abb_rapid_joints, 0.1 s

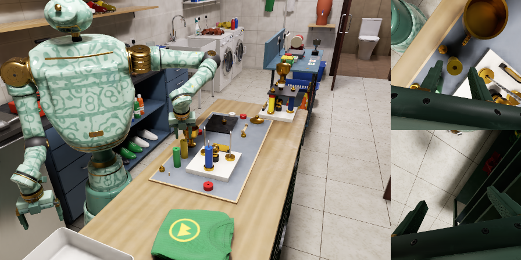R joints 6 2 -3 100 48 -127 49, 374 -235 806, 0 0 -100, 0 100 0, 110. L joints 73 82 -92 132 117 -109 68, 244 363 986, -28 9 -96, 30 95 0, 47. Torso joints 414. Base. Camera 1295 78 1581, -84 27 -46, 32 95 -3
T_ROB_R: MoveAbsJ [6.3,2.1,-3.2,99.6,47.7,-127.4,48.9], vmax, fine, tool0;
T_ROB_R: g_MoveTo 110.0;
T_ROB_L: MoveAbsJ [72.8,81.8,-92.1,131.9,116.7,-108.8,68.4], vmax, fine, tool0;
T_ROB_L: g_MoveTo 46.7;
Set_torso [413.9];
Set_base [0.0,0.0,0.0];

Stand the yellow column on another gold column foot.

T_ROB_L: MoveAbsJ [72.0,81.4,-92.4,131.3,115.2,-107.6,67.6], vmax, fine, tool0;
